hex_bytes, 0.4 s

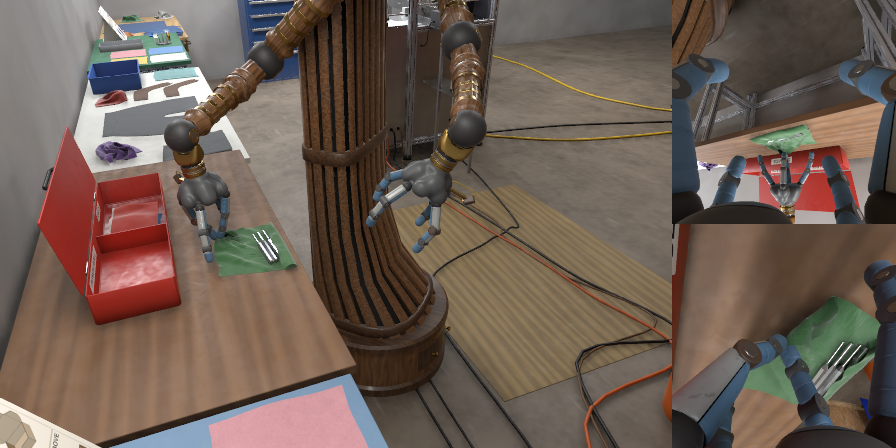R -347 698 1156, 15 99 1, 99 -15 3, 0, tips 0 -8 181, 116 0 177, 1 5 181, -115 0 177. L 133 626 1071, -50 86 9, 47 36 -81, 160, tips 0 89 179, 90 0 179, 0 -90 179, -90 0 179. Base. Camera 1599, -2 51 86, 100 3 0

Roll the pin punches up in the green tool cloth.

7F77E97E27678F1534FFF8008008008008008008008008008008008007FC8008038008008002F1800800800800800800800800800800800800800800800
